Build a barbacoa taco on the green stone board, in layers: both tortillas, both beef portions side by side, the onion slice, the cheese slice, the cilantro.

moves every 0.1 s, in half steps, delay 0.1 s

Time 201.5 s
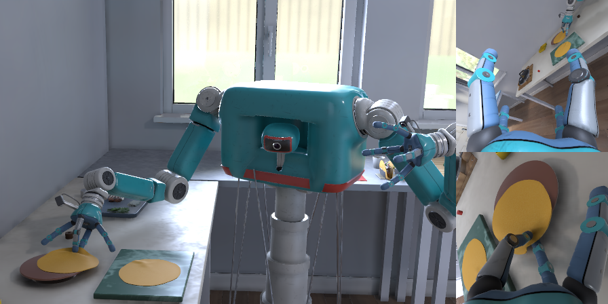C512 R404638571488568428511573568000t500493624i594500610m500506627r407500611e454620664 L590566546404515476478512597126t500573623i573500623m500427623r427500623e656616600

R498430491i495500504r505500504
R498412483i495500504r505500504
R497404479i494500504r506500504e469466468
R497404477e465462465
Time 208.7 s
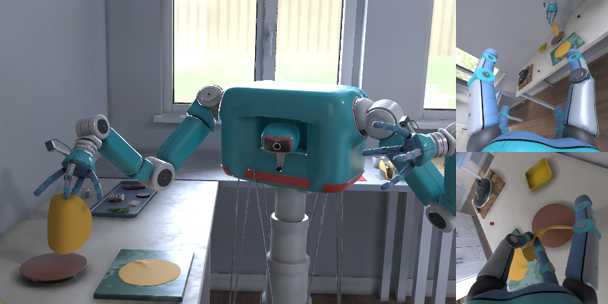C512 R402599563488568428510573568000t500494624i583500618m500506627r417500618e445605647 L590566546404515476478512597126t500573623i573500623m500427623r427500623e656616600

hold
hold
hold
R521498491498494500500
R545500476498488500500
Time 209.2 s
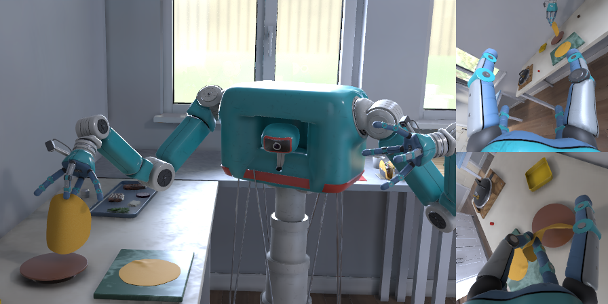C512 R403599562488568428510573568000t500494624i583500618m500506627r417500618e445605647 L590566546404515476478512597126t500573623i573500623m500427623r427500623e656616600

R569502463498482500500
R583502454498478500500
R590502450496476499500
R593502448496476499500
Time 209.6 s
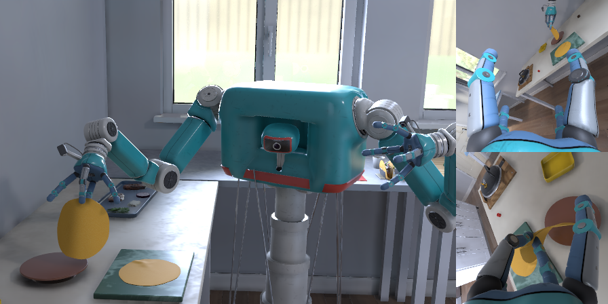C512 R418600554499567426501574567000t500494624i583500618m500506627r417500618e452606642 L590566546404515476478512597126t500573623i573500623m500427623r427500623e656616600

R595504449496474499500e530498478
R595504449496474499500e528496478
R595502449496476501500e531494475
R595504447498476500500
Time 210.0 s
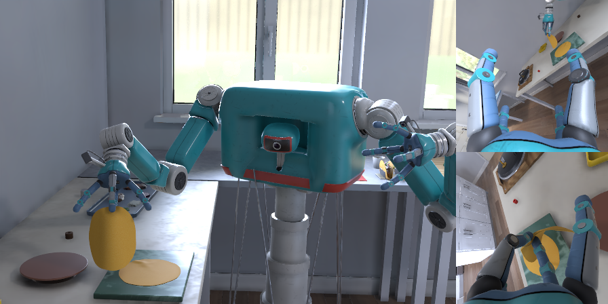C512 R439602542513565425489576564000t500494624i583500618m500506627r417500618e459606637 L590566546404515476478512597126t500573623i573500623m500427623r427500623e656616600

R595506449496474499500
R588512460496476499500
R555530495498482500500
R521548532498488500500
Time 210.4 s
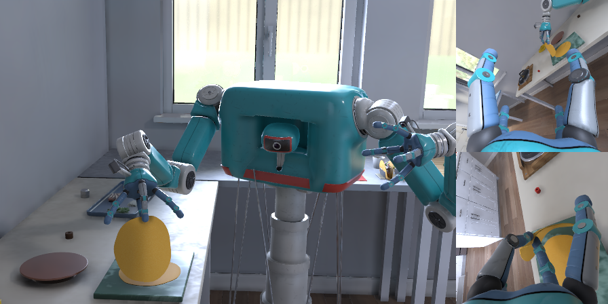C512 R459604533526563427478577560000t500494624i583500618m500506627r417500618e465605633 L590566546404515476478512597126t500573623i573500623m500427623r427500623e656615600

R493558554
R480554557
R476552556
R479552554
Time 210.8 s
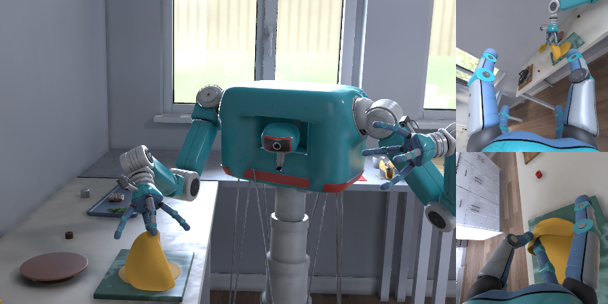C512 R457617544529563428476578558000t500494624i583500618m500506627r417500618e466615644 L590566546404515476478512597126t500573623i573500623m500427623r427500623e656615600

R479552553
R479552551e495530552
R480550549
R480548547
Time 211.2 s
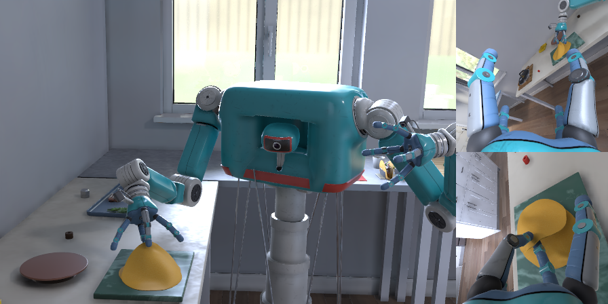C512 R452628555529563428476578558000t500494624i583500618m500506627r417500618e466621655 L590566546404515476478512597126t500573623i573500623m500427623r427500623e656616600

R484542539
R489534530
R494518517t500504497i503500498m500492495r497500498
Rt500497499i509500494m500502497r491500494
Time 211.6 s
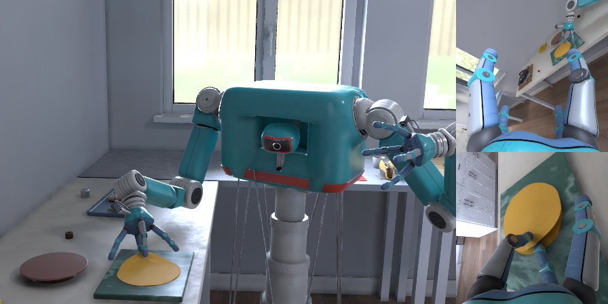C512 R449637562529563428477578558000t500494624i583500618m500506627r417500618e467624661 L590566546404515476478512597126t500573623i573500623m500427623r427500623e656616600

R500498502t500492499i511500492m500508497r487500491
Rt500491500i511500492m500509497
Rm500510498
Rm500511500
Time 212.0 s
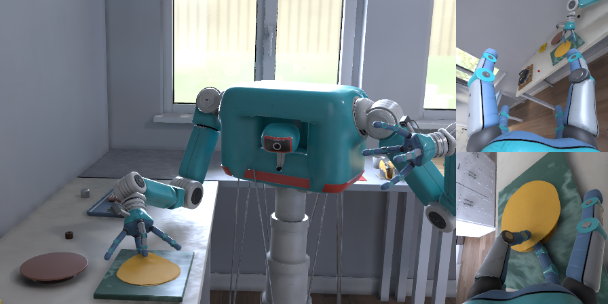C512 R449637562529563428476578558007t500486623i594500610m500507621r405500610e467624661 L590566546404515476478512597126t500573623i573500623m500427623r427500623e656616600

Rm500512502
Rm500513504
R500502502502500500500t500501500m500514505
Rm500515506
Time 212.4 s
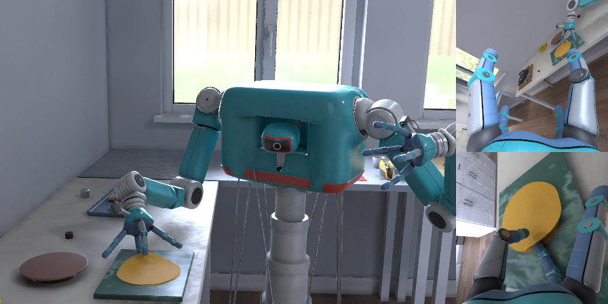C512 R449637562529563428476578558011t500485623i596500609m500510619r404500609e467624661 L590566546404515476478512597126t500573623i573500623m500427623r427500623e656616600

Rm500515506
Rm500515506
R496506507m500515506
R489504526m500515506
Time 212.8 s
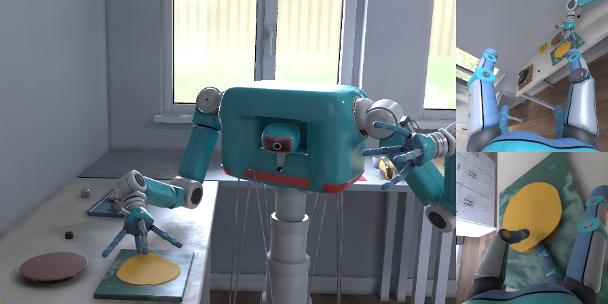C512 R449636562529563428476578558013t500486623i596500609m500513622r404500609e467624661 L590566546404515476478512597126t500573623i573500623m500427623r427500623e656616600

R480496547m500515505
R479466554m500515505
R481432551500500500500
R485414554m500498500
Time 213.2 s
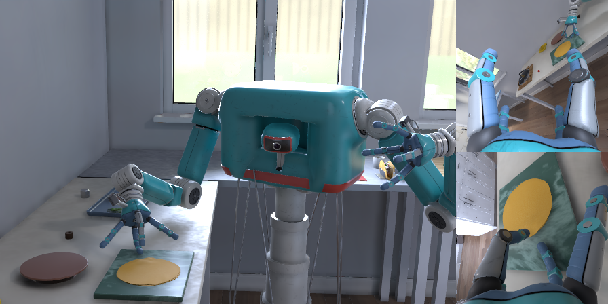C512 R445629572529563428476577559027t500486623i596500609m500526627r404500609e464625667 L590566546404515476478512597126t500573623i573500623m500427623r427500623e656616600

R488418559m500490497
R489436553m500489496
R492456539
R495476519
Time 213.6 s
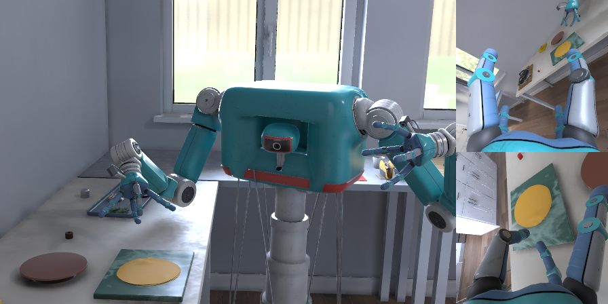C512 R443615583529563428476577558017t500486623i596500609m500517624r404500609e460624669 L590566546404515476478512597126t500573623i573500623m500427623r427500623e656616600

hold
R500496500m500499500
hold
hold
R500488500e501490502 L501488502e496492499
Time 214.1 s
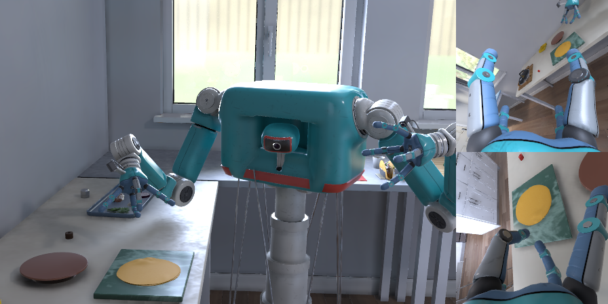C512 R443614584529563428476577559016t500486623i596500609m500515623r404500609e459624670 L590566546404515476478512597126t500573623i573500623m500427623r427500623e656616600

R500472500e504474501 L502472500e494478499
R500456502e505460497 L500456500e495464497
R501448502e505456495 L500448502e499456494
R502446500e504456493 L500446502e502454492
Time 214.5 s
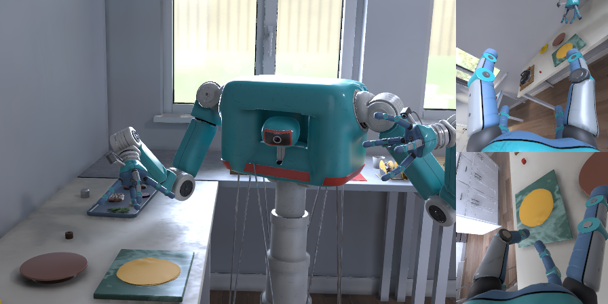C512 R442606584529563428476578558016t500486623i596500609m500515623r404500609e460617669 L590558546404515476478512597126t500573623i573500623m500427623r427500623e655608599

R502452500e503458495 L500452500e501458496
R500456500e505460497 L500456500e498460500
R500458500e507460498 L501458502e498462501
R500466500e510462500 L501466502e494466509
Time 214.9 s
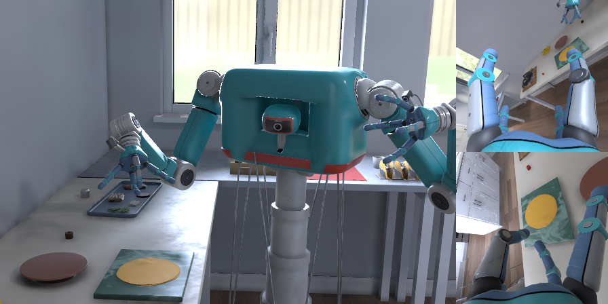C512 R443597584529563428476578558016t500486623i596500609m500515623r404500609e461608668 L590548546404515476478512597126t500573623i573500623m500427623r427500623e655599598

R500482502e512474503 L500482500e493478513
L500494500e494492507
hold
hold
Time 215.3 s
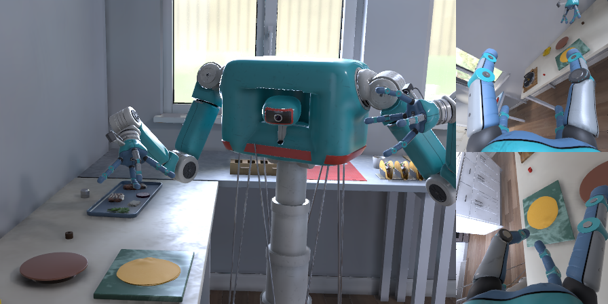C512 R442595584529563428476577559016t500486623i596500609m500515623r404500609e462604668 L590546546404515476478511597126t500573623i573500623m500427623r427500623e654597600

hold
hold
B500500504
B500500513
